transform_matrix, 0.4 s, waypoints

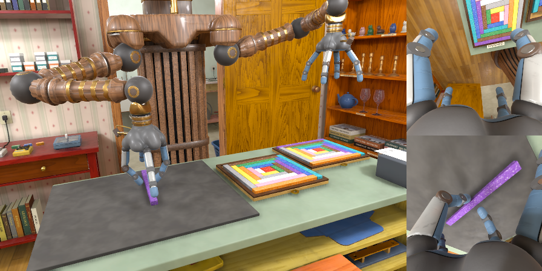R 594 -259 41, 0 0 -100, 1 100 0, 31, tips 0 -25 179, 145 0 158, 0 25 179, -146 0 157. L 465 553 297, 0 0 -100, 57 -82 0, 195, tips 0 110 179, 110 0 179, 0 -110 179, -110 0 179. Camera 1461 -349 418, -91 30 -27, 32 95 -4
right matrix: -1.000 0.015 0.001 0.594 0.015 1.000 -0.003 -0.259 -0.001 -0.003 -1.000 0.041; gripper: 0.031; thumb: 0.000 -0.025 0.179; index: 0.145 0.000 0.158; middle: 0.000 0.025 0.179; ring: -0.146 0.000 0.157
left matrix: 0.821 0.571 0.000 0.465 0.571 -0.821 -0.002 0.553 -0.001 0.001 -1.000 0.297; gripper: 0.195; thumb: 0.000 0.110 0.179; index: 0.110 0.000 0.179; middle: 0.000 -0.110 0.179; ring: -0.110 0.000 0.179

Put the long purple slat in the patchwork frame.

right matrix: -1.000 0.015 -0.004 0.595 0.015 1.000 0.003 -0.259 0.004 0.003 -1.000 0.030; thumb: 0.000 -0.025 0.180
left matrix: 0.821 0.571 -0.001 0.465 0.571 -0.821 -0.002 0.553 -0.002 0.001 -1.000 0.297
